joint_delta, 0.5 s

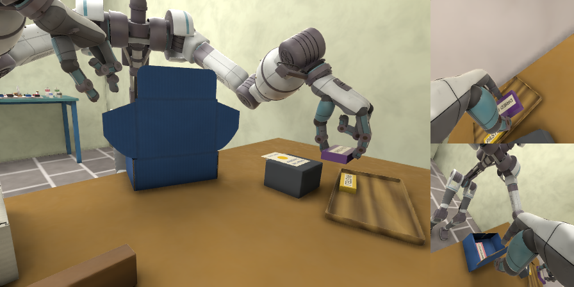R joints 87 33 -46 73 116 -107 -94, 730 -156 257, -6 34 -94, -70 66 28, 23, tips 21 28 153, 22 88 155, 9 55 93. L joints 77 28 -35 73 15 -85 38, 934 348 140, -5 15 -99, -91 -40 -1, 32, tips 22 -22 153, 22 -93 155, 9 -56 79. Torso joints 467. Base. Camera 1323 -150 276, -89 40 -24, 40 92 4

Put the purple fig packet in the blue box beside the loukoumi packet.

R500500500501500500500499t500500500i500499500m500500500 L401601521703634533369485t500491499i501509499m500500500 B500500500
